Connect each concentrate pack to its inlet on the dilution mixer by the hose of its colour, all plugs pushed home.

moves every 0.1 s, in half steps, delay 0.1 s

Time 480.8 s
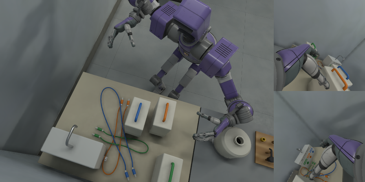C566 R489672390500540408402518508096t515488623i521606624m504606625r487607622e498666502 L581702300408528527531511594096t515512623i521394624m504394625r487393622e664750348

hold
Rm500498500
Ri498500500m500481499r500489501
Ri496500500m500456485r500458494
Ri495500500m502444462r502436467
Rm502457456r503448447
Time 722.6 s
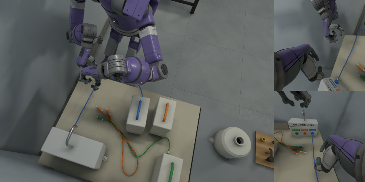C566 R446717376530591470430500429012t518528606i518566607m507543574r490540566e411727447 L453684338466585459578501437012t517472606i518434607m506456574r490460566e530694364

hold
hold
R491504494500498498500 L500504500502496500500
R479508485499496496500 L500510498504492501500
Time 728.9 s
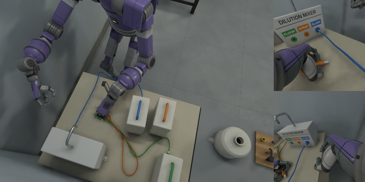C566 R395732339570570483464512407012t518528606i518566607m507543574r490540566e385710443 L455764336471595514543500590002t517467605i522442606m506457571r490460563e526733408

L500494500502498500500m500500497
L500486500503498505500m500500497r500500497
L500478498504498509500
L503476497507496514500i503516490m500500497r500499497
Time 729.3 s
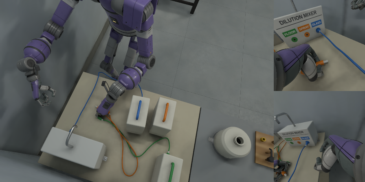C566 R395732339570570483464512407012t518528606i518566607m507543574r490540566e385710443 L455762336469594515542500591002t518466606i518442607m506456567r490460560e526732408

L505474497508496518500
L505476497508496518500m500500497r500499498
L504480499505496513500
L502488498504498509500
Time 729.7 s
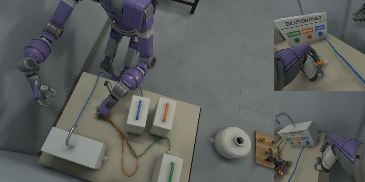C566 R395732339570570483464512407012t518528606i518566607m507543574r490540566e385710443 L456756335457589519540500592002t518466606i520442608m506456564r490459557e527732408

L500496500m500499499r500499499
L500500500500500500500
L500500500
hold
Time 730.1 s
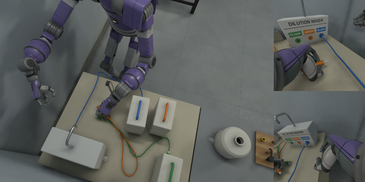C566 R395732339570570483464513407012t518528606i518566607m507543574r490540566e385710443 L456755335455587519539500592002t518466606i520442608m506456563r490458556e528732408

hold
hold
R498500489502500502500 L498494498502496500500t503481488i502518488r500499500
R495500478503500507500 L497490495506492501500t503480488
R491498461503500513500 L496486491509486504500
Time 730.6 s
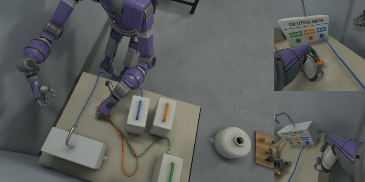C566 R395732337568571483464513407012t518528606i518566607m507543574r490540566e385708440 L455754335454587520537498593002t518466606i519442607m506455563r490457556e527732408

R487500450503500515500 L496484489511480505500i503518488e473504500
R486498445502500517500 L495482487515476506500e465504500
R485500447504500517500 L493480484517472508500e464504496
R488498456503500515500 L492480482519468508500e467502492
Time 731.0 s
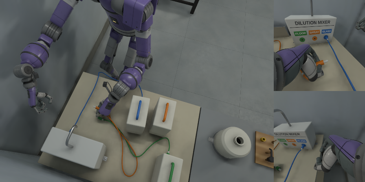C566 R392732326560579485463511408012t518528606i518566607m507543574r490540566e388699429 L454750332447583520521490597002t518466606i518442607m506455563r490457556e520733408

R493500470504500511500 L491480484521468507500e476498486
R495498485 L492480482521468507500e486494480
L491486484519468506500e485494484
L491488484519468506500e485494484
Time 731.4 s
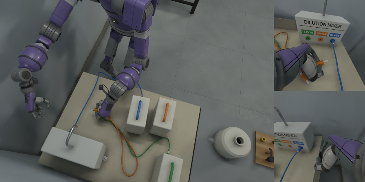C566 R390733322556582487463511408012t518528606i518566607m507543574r490540566e390693424 L452746328438577518499476597002t518466606i518442607m506455563r490457556e516732404

L489490483519468508500e490492481
L492492482519468508500e497492479
L492494482519468508500e495492478
L492494482521468507500e484492482
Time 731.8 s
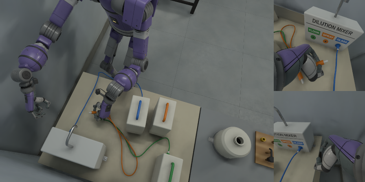C566 R390732322556582487463510408012t518528606i518566607m507543574r490540566e390694424 L450744324430570513479462590002t518466606i518442607m506455563r490457556e515731400

L491498484521470507500e483492484
L489498483519470508500e486492482
L491502484519468508500e483492484
L492502482519468506500e483492484
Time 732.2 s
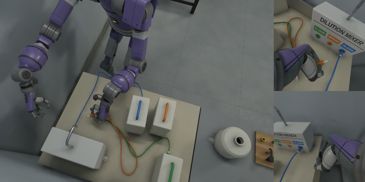C566 R390733322556582487463510408012t518528606i518566607m507543574r490540566e390694424 L448744321424565507463448577002t518466606i518442607m506455563r490457556e511729397

L489504483521468507500e488490481
L489506483521468507500e493488478
L490508481519468508500e492488480
L491512484519468508500e485490486
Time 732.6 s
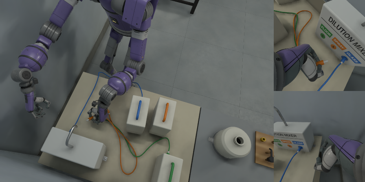C566 R390732322556582487463510408012t518528606i518566607m507543574r490540566e390694424 L446745316420560498450436558002t518466606i518442607m506455563r490457556e509727393

L491514486519468508500e482490488
L489516485521468507500e487488485
L489518483519468506500e492488480
L492518482519470506500e491486477
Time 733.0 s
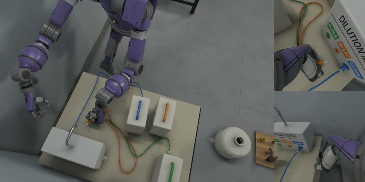C566 R390732322556582487463510408012t518528606i518566607m507543574r490540566e390694424 L443748313419557487443426536002t518466606i518442607m506455563r490457556e506724389

L490518479519474506500e485484478
L489514475518480502500e482476471
L488514473516484500500t502479487i504520487e486470464
L490510471515490499500
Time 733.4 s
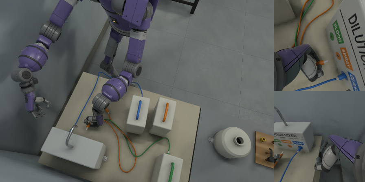C566 R390732322556582487463510408012t518528606i518566607m507543574r490540566e390694424 L441752308420557482440422517002t518466606i518442607m506455563r490457556e503720383

L494508474511496498500
L494502480507500497500
L495500487505500497500
hold
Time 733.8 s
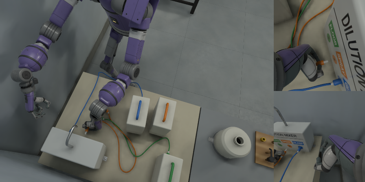C566 R390732322556582487463510408012t518528606i518566607m507543574r490540566e390694424 L440753303421559484439421511002t518466606i519442607m506455563r490457556e499715378

hold
hold
hold
L500500498504502501500
L499500494506502499500
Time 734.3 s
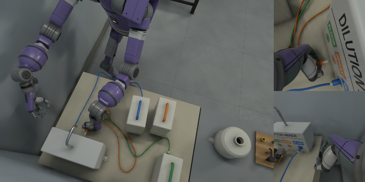C566 R390732323556582487463510408012t518528606i518566607m507543574r490540566e390694424 L440753303421560485439421510002t518466606i519442608m506455563r490457556e499714378

L498498491507504497500
L498500491507504497500
L497498493507504497500
L499498494506504499500
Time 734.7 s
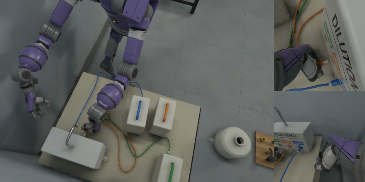C566 R390732322556582487463510408012t518528606i518566607m507543574r490540566e390694424 L440753301422561491438422508002t518466606i519442608m506455563r490457556e497710375

hold
L500500498
hold
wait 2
L497500495502500498500
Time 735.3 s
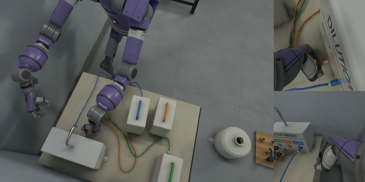C566 R390732322556582487463510408012t518528606i518566607m507543574r490540566e390694424 L439753301421561492438422507002t518466606i519442608m506455563r490457556e496708374

L496500491505498497500
L495500487
L495500485
L495500487
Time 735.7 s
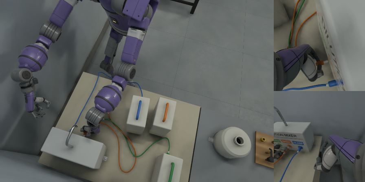C566 R390732322556582487463510408012t518528606i518566607m507543574r490540566e390694424 L438753299422562493437422505002t518466606i519442608m506455563r490457556e493704371

L498500491
L499500496
hold
hold
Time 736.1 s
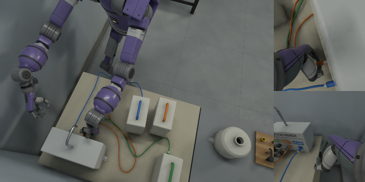C566 R390732323556582487463510408012t518528606i518566607m507543574r490540566e390694424 L438753297422562493437422505002t517466606i519442608m506455563r490457556e493703370

L500498498504502499500t504476484i505523484
L500498498509504498500t504472480i505526480
Lt504472479i506527479
hold
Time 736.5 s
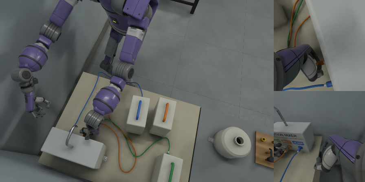C566 R390732323556582487463510408012t518528606i518566607m507543574r490540566e390694424 L438752297423563497437423504002t517465606i519442608m506455563r490457556e491699368

hold
L500500498502500498500
L499500496
L498500491
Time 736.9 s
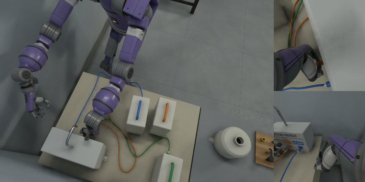C566 R390732323556582487463510408012t518528606i518566607m507543574r490540566e390694424 L438752297423564497436423503001t517465606i518441608m506455563r490457556e491698368

L497502487502502500500
L495500485
L495500487504502499500
L496498489
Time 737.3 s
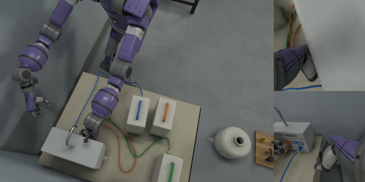C566 R390732323556582486463510408012t518528606i518566607m507543574r490540566e390694424 L438753295423564500436423502001t515465606i518441608m506455563r490457556e488691365

L496496489
L498498491500500500500e479436485
Le482446488
hold
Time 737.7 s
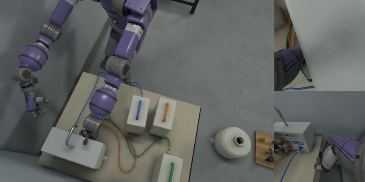C566 R390732323556582486463510408012t518528606i518566607m507543574r490540566e390694424 L438753295423564500436423501001t514464605i518441608m506455563r490457556e484680362

Lt509474481i507528478
hold
Lt507479487i505523485
L499498496t502492496i501509496e513536507
L500498500t500501500i500500501e524566514
